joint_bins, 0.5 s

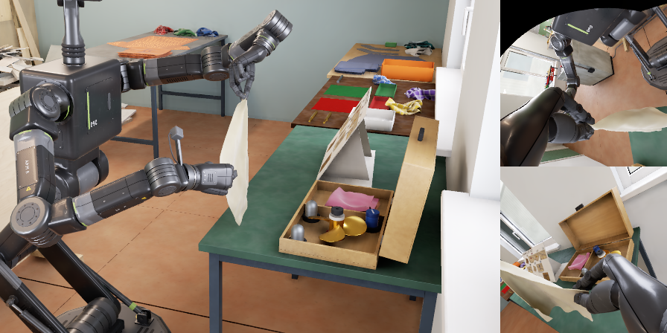R joints 35 44 -20 100 99 -51 36, 516 -153 1027, -11 94 -32, 99 12 0, 0, tips 15 37 125, 25 48 125, 8 49 126, -10 43 56, -22 42 51. L joints 100 17 -60 55 125 -108 -105, 507 48 1178, 19 -42 -89, 88 47 -3, 0, tips 15 -43 125, 26 -49 125, 8 -50 126, -10 -43 56, -22 -42 51. Torso joints 283. Base. Camera 930 -1431 1556, -24 90 -36, 96 27 2

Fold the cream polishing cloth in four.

135 136 125 135 119 124 140 0 128 128 128 128 128 128 128 128 128 128 128 128 128 128 128 125 132 130 134 128 129 125 0 128 128 128 128 128 128 128 128 128 128 128 128 128 128 128 128 128 128 128
